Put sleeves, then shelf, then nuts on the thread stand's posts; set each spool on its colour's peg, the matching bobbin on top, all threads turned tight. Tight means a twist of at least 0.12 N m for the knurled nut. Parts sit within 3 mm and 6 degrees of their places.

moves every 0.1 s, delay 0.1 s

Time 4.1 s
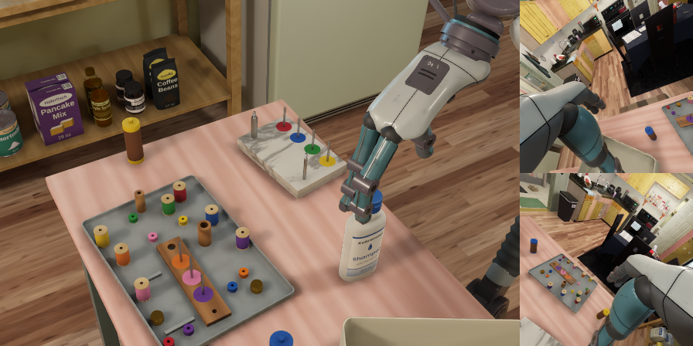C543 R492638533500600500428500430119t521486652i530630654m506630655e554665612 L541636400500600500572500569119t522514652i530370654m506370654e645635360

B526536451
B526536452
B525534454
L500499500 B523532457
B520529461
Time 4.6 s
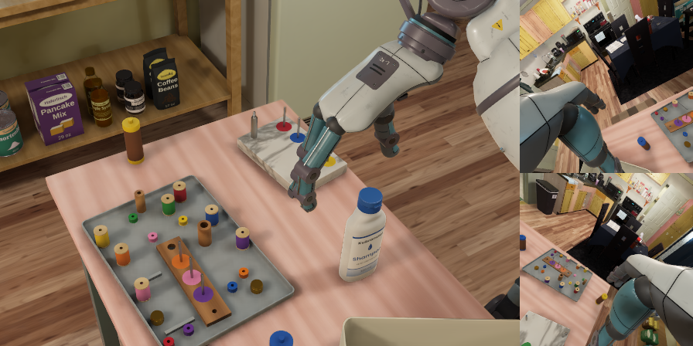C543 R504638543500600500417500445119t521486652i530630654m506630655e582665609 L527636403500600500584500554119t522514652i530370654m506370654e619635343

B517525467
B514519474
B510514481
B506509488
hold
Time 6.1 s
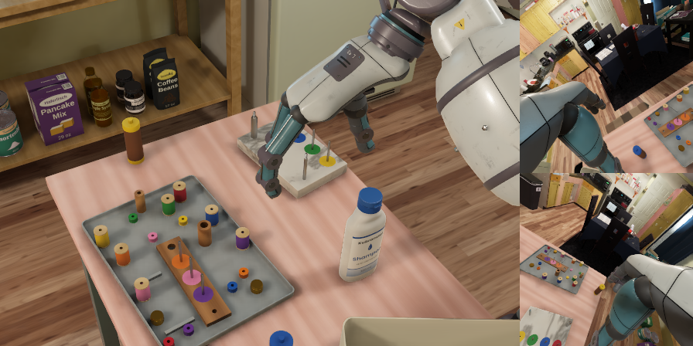C543 R510638548500600500412500452100t521486652i525629653m507585642e593665606 L520636406500600500588500547119t522514652i530370654m506370654e607635338

Rm501470455
Rm501494477
Rm501498490
hold
hold
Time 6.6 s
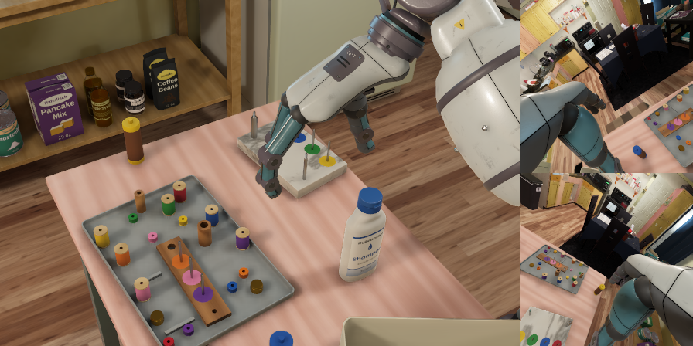C543 R510638547500600500412500452085t521486652i522629653m509555594e593665606 L520636406500600500588500547119t522514652i530370654m506370654e607635338

hold
Rm500500499
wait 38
R499501499
R498502497
R496503494
R494503492499500500500e495501497
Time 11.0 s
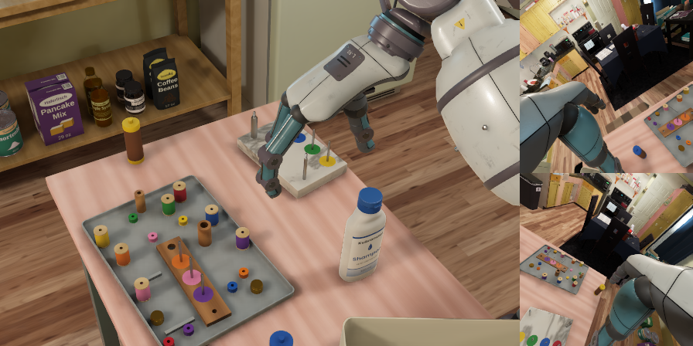C543 R509638547500600500412500453085t521486652i522629653m509554593e593665606 L520636406500600500588500547119t522514652i530370654m506370654e607634338

R493505490e494502496
R492506488e493502495
R491507485499500500500e494500496
R490508483e493501495
R489509481499500499500e491500495
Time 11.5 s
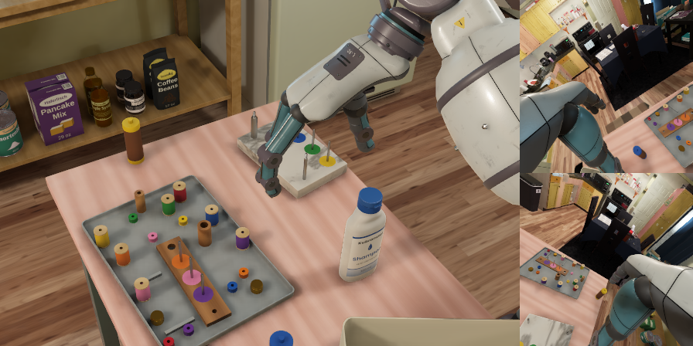C543 R505641540501600498412500452085t521486652i522629653m509554593e591665604 L520636406500600499588500547119t522514652i530370654m506370654e607634338

R488509479e490499494
R487510477498499500500e491501494
R486511476e490500493
R486513474e488499492
R487512473499500500500e488499492
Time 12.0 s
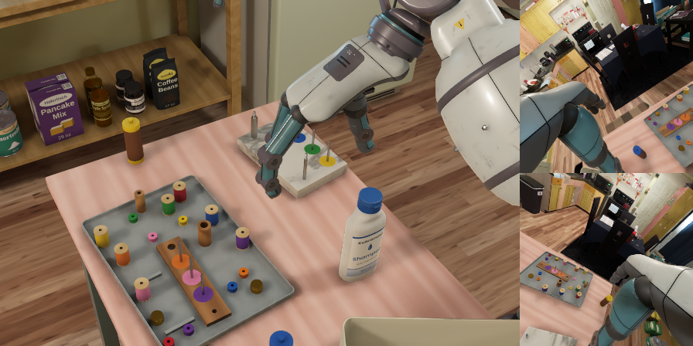C543 R498647527502600497412501452085t521486652i522629653m509554593e584663601 L520636406500600499588500547119t522514652i530370654m506370654e607635338

R487512472498500500500e489500492
R487514471e488500491
R487515470
R488515470
R488515470e489495493
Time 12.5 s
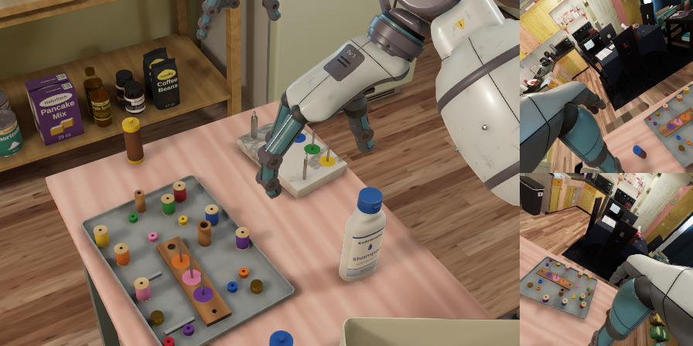C543 R492654511503600496413501452085t521486652i522629653m509554593e578661597 L520636406500600499588500547119t522514652i530370654m506370654e607634338

R489516470e489495492
R489517471e490495493
R490517472e490495493
R491518473e491492495
R491517475e492491496
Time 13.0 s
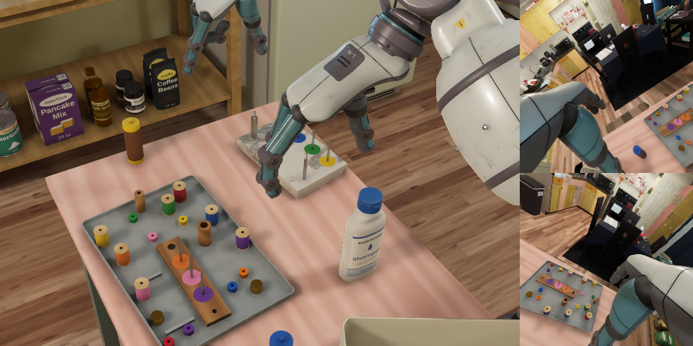C543 R487663496503600496413501451085t521486652i522629653m509554593e572658592 L520636406500600499588500547119t522514652i530370654m506370654e607635338

R492517477e493490496
R494518478e493490496
R494518480500500501500e494489497
R494519482e494490497
R494517484500501501500e494489497
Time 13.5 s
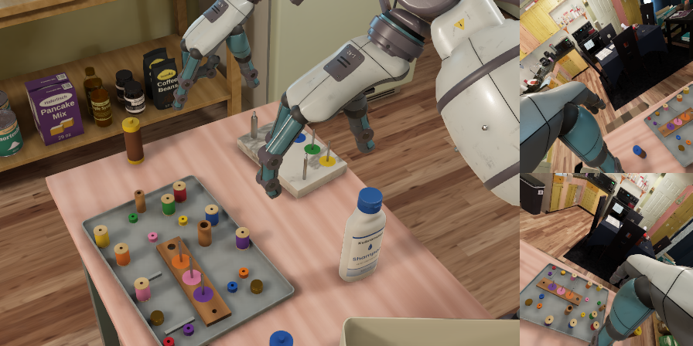C543 R484672485503600497413501451085t521486652i522629653m509554593e568654590 L520636406500600499588500547119t522514652i530370654m506370654e607635338

R495518486e495489497
R496517488501501501500e496490498
R496515490e496490498
R497517491e496491498
R497515492500500501500e497491499
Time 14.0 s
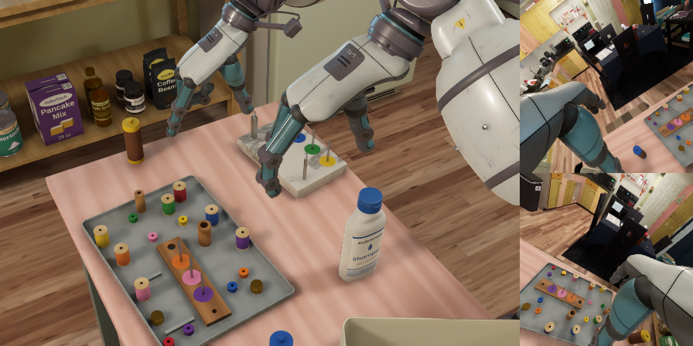C543 R481681478502600498412501453085t521486652i522629653m509554593e565649588 L520636406500600500588500547119t522514652i530370654m506370654e607634338

R497513494500501501500e498491499
R498514496e498493499
R498512497501501501500e498493499
R499512497e498494499
R498509497e499493500
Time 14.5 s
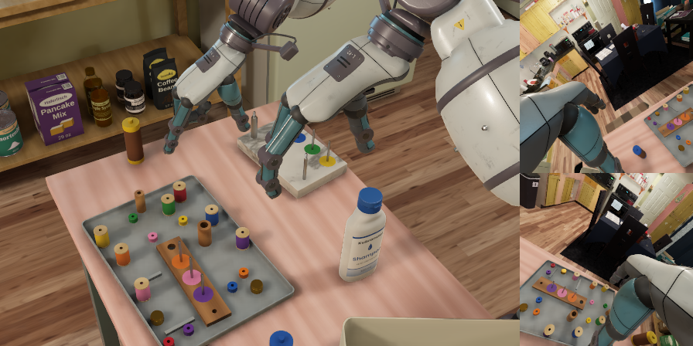C543 R480688476500600499411500454085t521486652i522629653m509554593e563644587 L520636406500600500588500547119t522514652i530370654m506370654e607635338

R498509499e499496499
R499507500e499496499
R499506500e499496499
R499504500e499497499
R500503500e500499500
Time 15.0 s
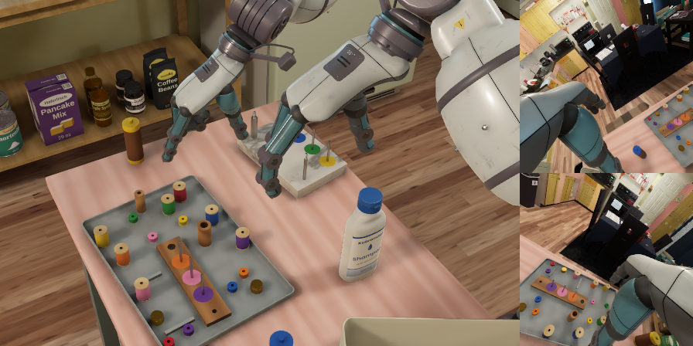C543 R479692475500600500411500454085t521486652i522629653m509554593e563642587 L520636406500600500588500547119t522514652i530370654m506370654e607634338

R500502500e500499500
hold
hold
R500500500501501500500
hold
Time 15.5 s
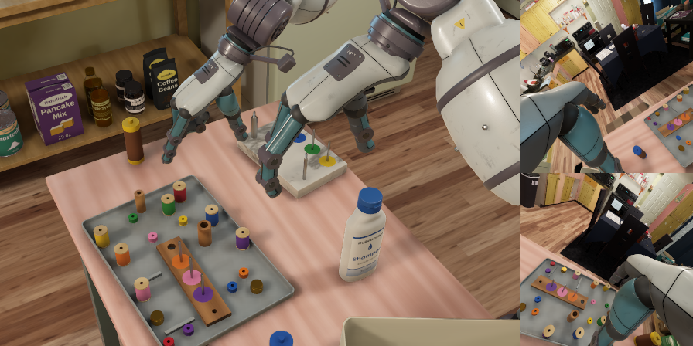C543 R479692475500600500411500454085t521486652i522629653m509554593e563642587 L520636406500600500588500547119t522514652i530370654m506370654e607634338

R500500499500500500500
hold
hold
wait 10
R500507498t500502501i500491502 L504500493e507492491
R499517496t500505501i500487502 L508500484e517483480
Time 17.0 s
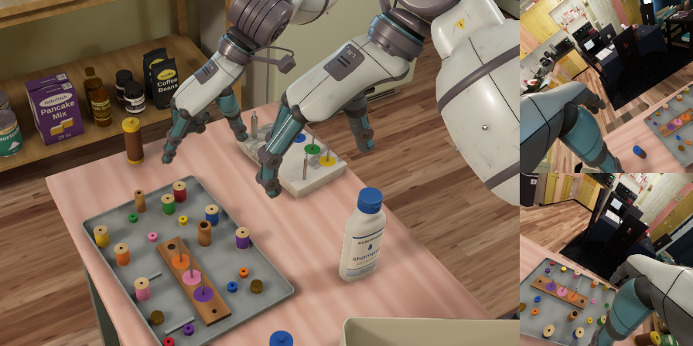C543 R479692475500600500411500454085t521486652i522629653m509554593e563642587 L520636406500600500588500547119t522514652i530370654m506370654e607634338

R498532492t500508501i500486501 L515499470e531473466
R497544489t500511501i500489500 L521499458e542469458
R497551487500499500500t500512501i500490500 L525500450e545482458
R496548488i500490500 L526500449e543498463
R496538491t500505498i500489500 L525499450e542506467
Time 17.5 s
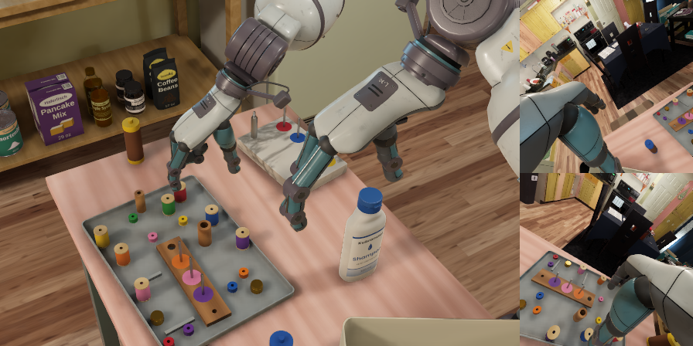C543 R478712470501600500411500454060t522501654i522608654m509554593e560649582 L530637387500600499588500547119t522514652i530370654m506370654e628624318

R498525495t500506499i500489500 L525499451e542506470
R499511498t500508499i500489500 L526500451e543506472
R500504500t499510500i500489500 L527501451e543507475
Rt500511500i500496500 L525500451e543507477
Rt500511500i500496500 L523499454e540505481
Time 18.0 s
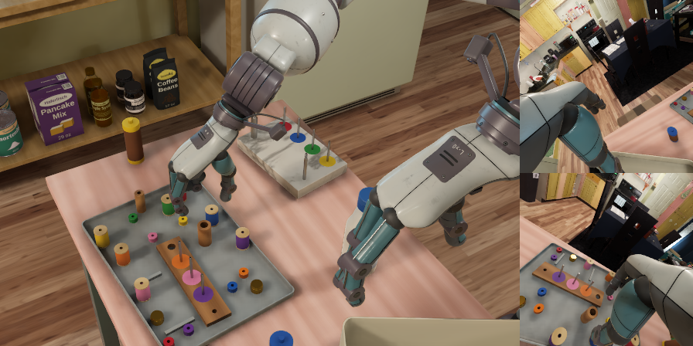C543 R477721468500600500411500454040t521512653i522591654m509554593e559652580 L544636362500600500588500547119t522514652i530370654m506370654e650627304

Rt500511500i500497500 L517501465e531504486
Rt500511500 L511500477
Rt500502500i500496500 L505500490
Rt501511498i502485497m500500497 L501500498
Rt500500501i500499500m500501500
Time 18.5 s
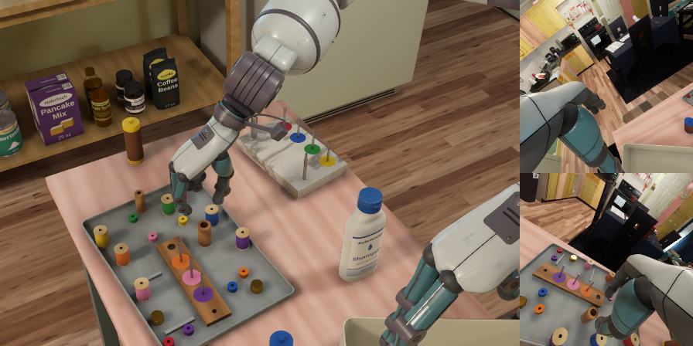C543 R477721468500600500411500454024t521526653i522588655m509554593e559652580 L551636348500600500588500547119t522514652i530370654m506370654e660629300

Rt500502501m500500501
hold
R502504498t500501500
R503509496i500501500
R503518497
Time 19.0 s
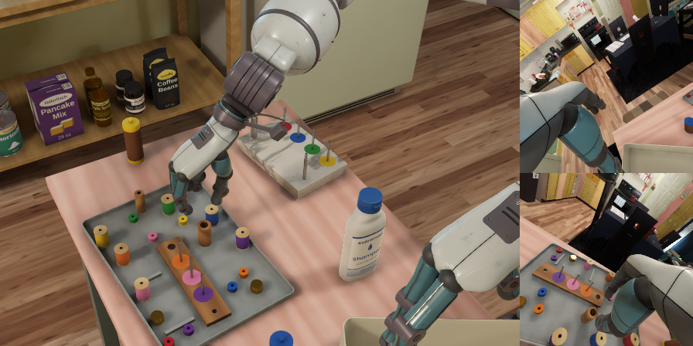C543 R477723468500600500411500454021t522529654i522586654m509554593e559652580 L551636348500600500588500547119t522514652i530370654m506370654e660629300

R501524499
R500527500
R500524499500499500500
R500518500
R500511501
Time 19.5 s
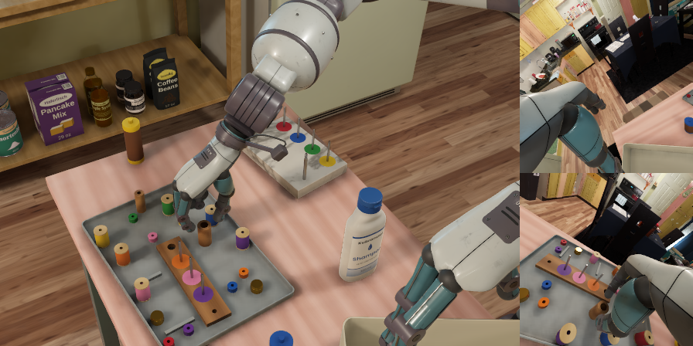C543 R478733467501600500412500453021t522529653i523587654m509554593e558656578 L550636348500600500588500547119t522514652i530370654m506370654e660629300

hold
hold
hold
Rt500504500i500498500
Rt500508500i501494501
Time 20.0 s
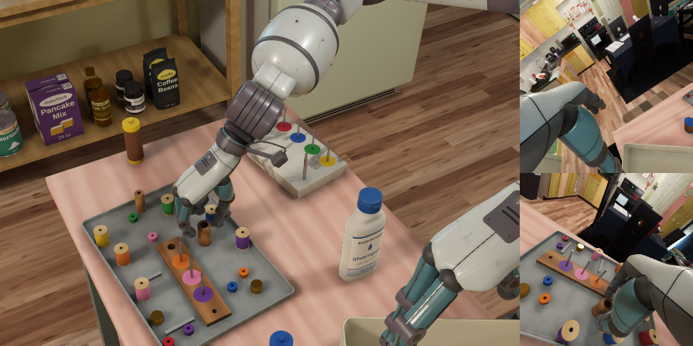C543 R478736467500600500412500453020t522530653i523586654m509554593e558657578 L551636348500600500588500547119t522514652i530370654m506370654e660629300

Rt500510500i501491501
Rt500505500i501495500
Rt500501500i500497500
Rt500503499i500494499m500500499
Rt501508498i501490498m500500496
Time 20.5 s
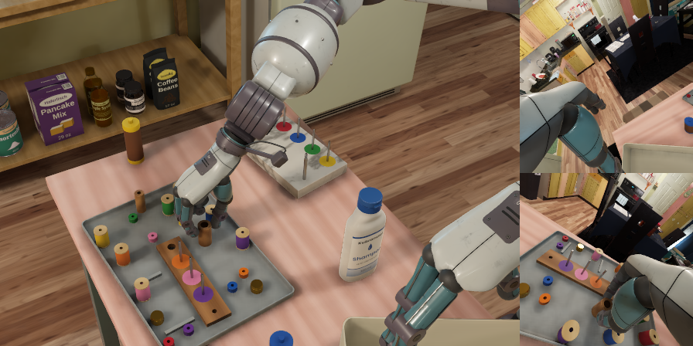C543 R478736467500600500412500453011t522536654i523581656m509554593e558657578 L551636348500600500588500547119t522514652i530370654m506370654e660629300

Rt501511497i502488497
R500498500m500500496
R500494500t501513497i502488497m500500496
R500484500t501512497m500500496
R501471501m500500496e500487504
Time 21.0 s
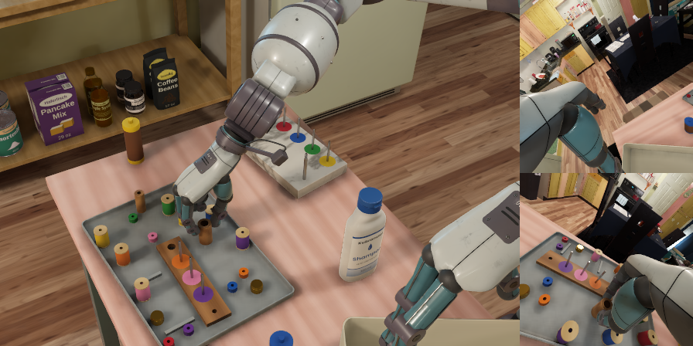C543 R478734467500600500412500453009t521537653i524579655m509554587e558657578 L550636348500600500588500547119t522514652i530370654m506370654e660629300

R503463510
R508462523m500500496
R512470537
R515480546m500500496
R516488551
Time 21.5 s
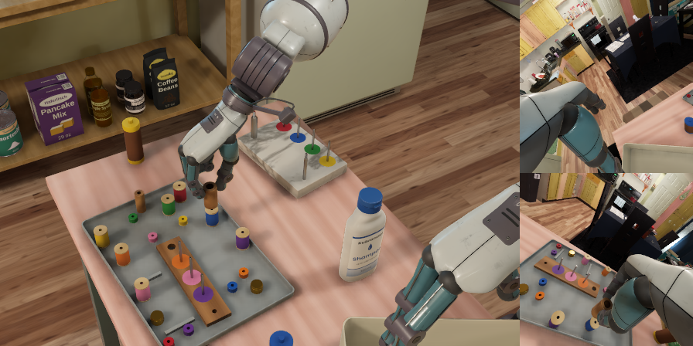C543 R482717481500600500412500453009t521537653i524579656m509554581e567646591 L551636348500600500588500547119t522514652i530370654m506370654e660629300

R516490552m500501498
R517490551
R517489550
R517489551
R516490552
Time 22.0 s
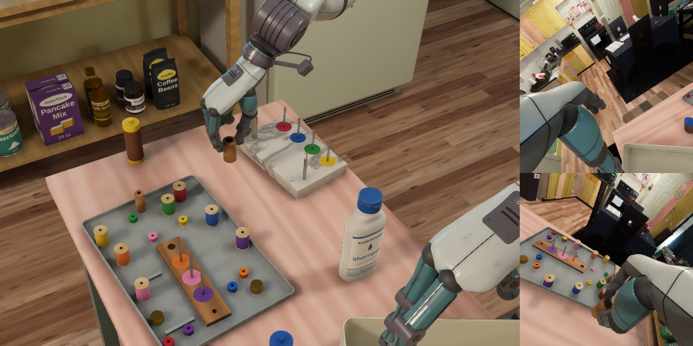C543 R489712505500600500412500453009t521537653i524579656m509555579e583637605 L550636348500600500588500547119t522514652i530370654m506370654e660629300

R516490551
R516490551
R516490550e541481518
R516490549
R513495539
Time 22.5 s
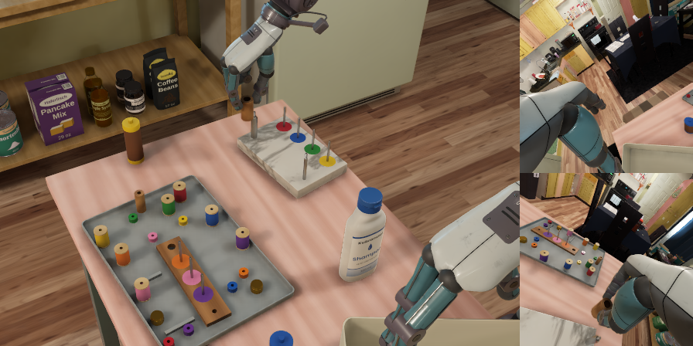C543 R498707532500600499412500453009t521537653i524579656m509555579e604625616 L551636348500600500588500547119t522514652i530370654m506370654e660629300

R507504524
R502509510t503511497
R500506503
R499501500501501500500
hold
